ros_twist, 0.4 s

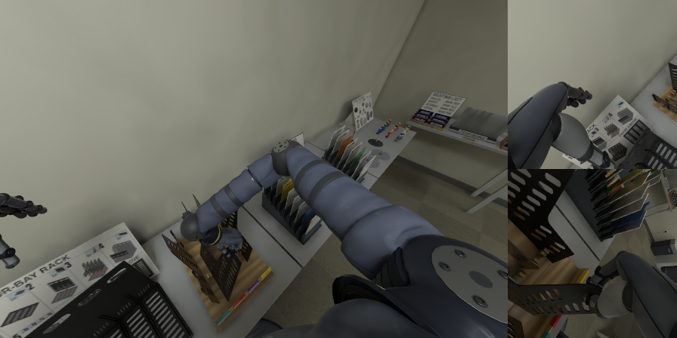R 377 -62 1019, -34 11 -93, 29 -93 -21, 0, tips 15 40 123, 22 52 125, 6 52 125, -10 40 58, -21 40 53. L 470 310 1327, 0 0 -100, -100 0 0, 96, tips 15 12 123, 21 -106 124, 4 -106 125, -12 -107 122, -28 -104 102. Base. Head -26 43. Camera 125 -36 1655, 66 -32 -68, -43 -90 0

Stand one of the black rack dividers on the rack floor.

right_twist: {linear: {x: 0.007, y: -0.025, z: 0.100}, angular: {x: 0.00, y: 0.00, z: 0.00}}
right_gripper: {position: 0.000}
right_thumb: {thumb_x: 0.000, thumb_y: 0.000, thumb_z: 0.000}
right_index: {index_x: 0.000, index_y: 0.000, index_z: 0.000}
right_middle: {middle_x: 0.000, middle_y: 0.000, middle_z: 0.000}
right_ring: {ring_x: -0.002, ring_y: 0.002, ring_z: -0.001}
right_little: {little_x: -0.001, little_y: 0.002, little_z: -0.002}
left_twist: {linear: {x: 0.000, y: 0.000, z: 0.000}, angular: {x: 0.00, y: 0.00, z: 0.00}}
left_gripper: {position: 0.096}
left_thumb: {thumb_x: 0.000, thumb_y: 0.000, thumb_z: 0.000}
left_index: {index_x: 0.000, index_y: 0.000, index_z: 0.000}
left_middle: {middle_x: 0.000, middle_y: 0.000, middle_z: 0.000}
left_ring: {ring_x: 0.000, ring_y: 0.000, ring_z: 0.000}
left_little: {little_x: 0.000, little_y: 0.000, little_z: 0.000}
cmd_vel: {linear: {x: 0.000, y: 0.000}, angular: {z: 0.000}}
head: {pan: 0.00, tilt: 0.00}
